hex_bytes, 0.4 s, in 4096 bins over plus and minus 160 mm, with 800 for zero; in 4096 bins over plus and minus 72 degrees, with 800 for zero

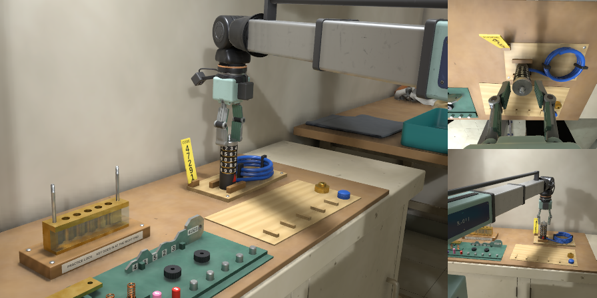R 23 284 1128, 0 100 0, 57 0 82, 47. Base. Camera 412, 1 27 96, 100 -4 0

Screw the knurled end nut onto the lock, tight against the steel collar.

72C8007A58008007E487F800800800
